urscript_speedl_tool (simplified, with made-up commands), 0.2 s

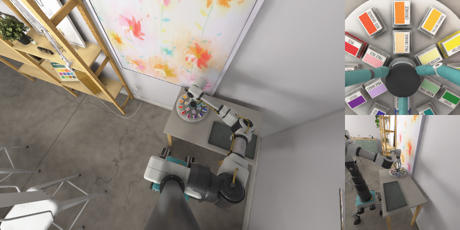R 171 1068 512, 0 100 0, 81 0 59, 47, tips 0 -30 197, 26 14 198, -26 16 198. Base. Camera 1128, 0 93 36, 100 0 0

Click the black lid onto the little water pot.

speedl(in_tool([0.000, 0.000, -0.003, 0.00, 0.00, 0.00]), a=5)
rq_move(196)
set_thumb([0.000, -0.146, 0.044])
set_index([0.183, 0.100, 0.071])
set_middle([-0.184, 0.108, 0.071])
set_base([0.000, 0.000, 0.00])
